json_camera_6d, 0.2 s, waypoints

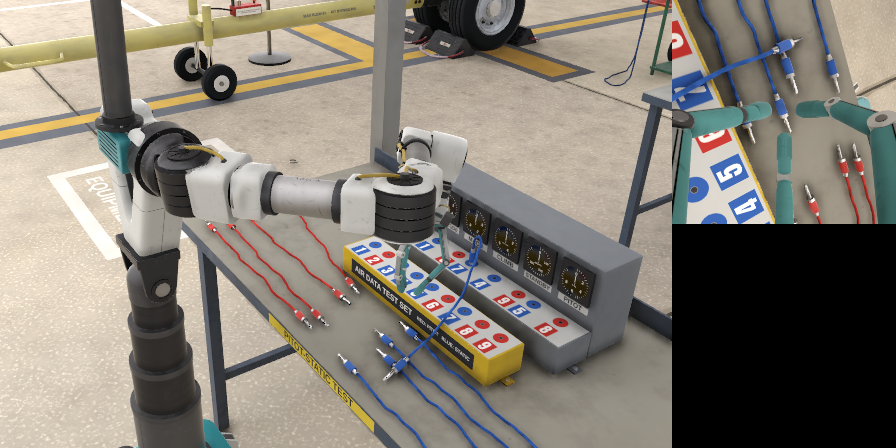R 151 133 1551, -26 95 17, -94 -28 17, 27, tips 0 -20 200, 17 10 200, -17 10 200. Base. Camera 1020, 1 -87 -49
{"arm": {"position": [0.151, 0.133, 1.551], "rotation": [-0.211, 0.115, -0.971, -0.943, -0.284, 0.171], "gripper": 0.027, "thumb": [0.000, -0.020, 0.200], "index": [0.017, 0.010, 0.200], "middle": [-0.017, 0.010, 0.200]}, "base": [0.000, 0.000, 0.000]}

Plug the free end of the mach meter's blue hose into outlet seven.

{"arm": {"position": [0.167, 0.187, 1.534], "rotation": [-0.089, 0.135, -0.987, -0.961, -0.272, 0.050], "gripper": 0.027, "thumb": [0.000, -0.021, 0.200], "index": [0.017, 0.010, 0.200], "middle": [-0.018, 0.010, 0.200]}, "base": [0.000, 0.000, 0.001]}
